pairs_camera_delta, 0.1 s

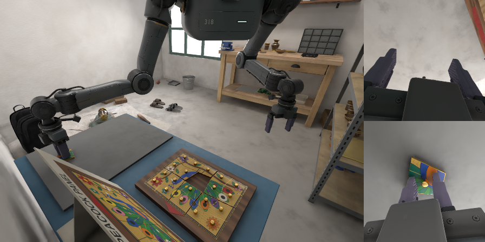R -487 133 707, 0 87 50, -82 -28 49, 29. L 465 38 832, 0 87 49, -99 6 -10, 94. Base. Camera 496, 0 -87 -49

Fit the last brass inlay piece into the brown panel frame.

R: position x=+0 y=+0 z=+0 rotation rx=-0.1 ry=+0.0 rz=+0.0 grip=-29 | L: position x=+0 y=+0 z=+0
